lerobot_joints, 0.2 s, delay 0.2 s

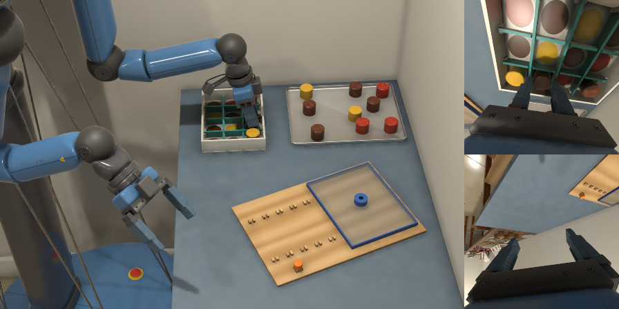R joints 5 -27 145 -12 -69 14, 405 -289 225, 72 -26 -64, 35 94 0, 94. L joints 10 -6 109 -1 -92 4, 437 284 49, 20 5 -98, -25 97 0, 39. Torso joints 728. Base. Camera 798 -1248 1358, -20 71 -68, 97 23 -4
{"right_j1.pos": 5.2, "right_j2.pos": -27.3, "right_j3.pos": 145.2, "right_j4.pos": -12.3, "right_j5.pos": -69.4, "right_j6.pos": 14.2, "right_grip.pos": 100, "left_j1.pos": 10.4, "left_j2.pos": -5.7, "left_j3.pos": 109.5, "left_j4.pos": -0.7, "left_j5.pos": -92.0, "left_j6.pos": 3.9, "left_grip.pos": 42, "t1.pos": 728.4, "forward.pos": 0.0, "left.pos": 0.0, "turn_left.pos": 0.0}

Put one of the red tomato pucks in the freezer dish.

{"right_j1.pos": 5.1, "right_j2.pos": -27.2, "right_j3.pos": 145.1, "right_j4.pos": -12.3, "right_j5.pos": -69.5, "right_j6.pos": 14.3, "right_grip.pos": 100, "left_j1.pos": 11.7, "left_j2.pos": 4.6, "left_j3.pos": 103.8, "left_j4.pos": 2.1, "left_j5.pos": -94.6, "left_j6.pos": -3.2, "left_grip.pos": 48, "t1.pos": 728.4, "forward.pos": 0.0, "left.pos": -0.1, "turn_left.pos": 0.0}
